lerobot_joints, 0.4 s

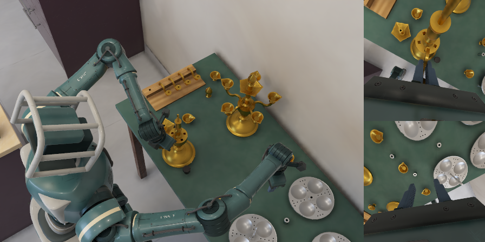R joints 110 33 -124 55 -63 83 -144, 598 -324 986, -1 -1 -100, -36 -93 1, 46. L joints 110 13 -106 116 83 -82 -58, 391 18 959, 36 12 -92, 32 -95 0, 7. Torso joints 365. Base. Camera 20 -672 2403, 28 44 -86, 84 -54 0
{"right_j1.pos": 110.4, "right_j2.pos": 32.8, "right_j3.pos": -123.8, "right_j4.pos": 54.7, "right_j5.pos": -63.3, "right_j6.pos": 83.1, "right_j7.pos": -143.5, "right_grip.pos": 42, "left_j1.pos": 110.4, "left_j2.pos": 12.8, "left_j3.pos": -106.0, "left_j4.pos": 116.5, "left_j5.pos": 83.4, "left_j6.pos": -82.5, "left_j7.pos": -58.4, "left_grip.pos": 7, "t1.pos": 364.6, "forward.pos": 0.0, "left.pos": 0.0, "turn_left.pos": 0.0}

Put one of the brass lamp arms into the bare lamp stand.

{"right_j1.pos": 110.4, "right_j2.pos": 32.8, "right_j3.pos": -123.8, "right_j4.pos": 54.7, "right_j5.pos": -63.3, "right_j6.pos": 83.1, "right_j7.pos": -143.5, "right_grip.pos": 42, "left_j1.pos": 109.3, "left_j2.pos": 12.6, "left_j3.pos": -107.1, "left_j4.pos": 116.3, "left_j5.pos": 82.0, "left_j6.pos": -81.9, "left_j7.pos": -57.3, "left_grip.pos": 0, "t1.pos": 364.6, "forward.pos": -0.2, "left.pos": -0.1, "turn_left.pos": 0.0}
